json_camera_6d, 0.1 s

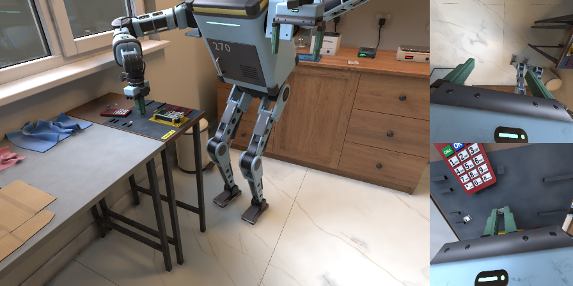R -317 -138 1216, 3 85 52, 38 -49 78, 13. L 219 -250 773, 3 85 52, -76 -32 57, 110. Base. Camera 1288, -3 -85 -52
{"right": {"position": [-0.317, -0.138, 1.216], "rotation": [-0.924, -0.177, 0.340, 0.382, -0.493, 0.781], "gripper": 0.013}, "left": {"position": [0.219, -0.250, 0.773], "rotation": [-0.649, 0.411, -0.640, -0.760, -0.320, 0.566], "gripper": 0.110}, "base": [0.000, 0.000, 0.000]}

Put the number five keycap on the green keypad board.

{"right": {"position": [-0.307, -0.157, 1.198], "rotation": [-0.920, -0.181, 0.347, 0.390, -0.492, 0.778], "gripper": 0.011}, "left": {"position": [0.219, -0.251, 0.773], "rotation": [-0.649, 0.411, -0.640, -0.760, -0.320, 0.566], "gripper": 0.110}, "base": [0.000, 0.000, 0.000]}
